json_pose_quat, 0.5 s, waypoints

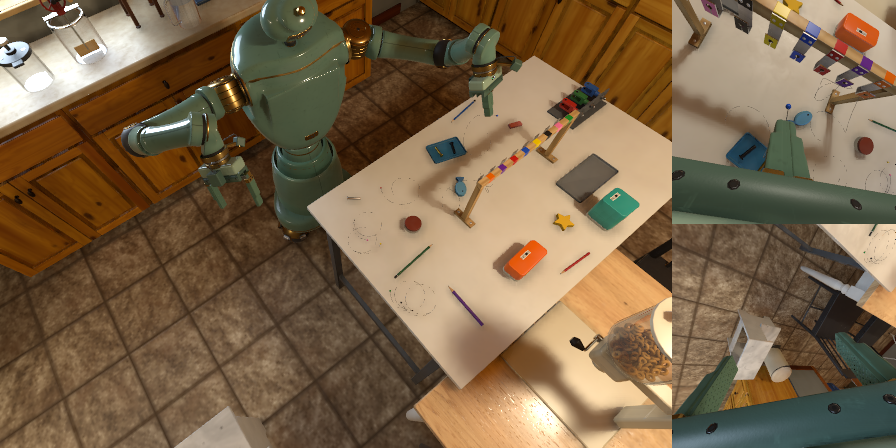R 511 -362 310, 48 -1 -87, 60 73 33, 110. L 585 424 262, 48 3 -88, 32 -94 14, 0. Base. Camera 1116 -352 1153, -43 18 -88, 49 87 -6
{"right": {"position": [0.511, -0.362, 0.310], "rotation": [0.234, 0.359, 0.899, 0.088], "gripper": 0.110}, "left": {"position": [0.585, 0.424, 0.262], "rotation": [0.028, 0.953, 0.176, 0.245], "gripper": 0.000}, "base": [0.000, 0.000, 0.000]}

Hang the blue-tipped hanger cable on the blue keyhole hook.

{"left": {"position": [0.643, 0.441, 0.200], "rotation": [-0.007, 0.964, 0.067, 0.255], "gripper": 0.001}}
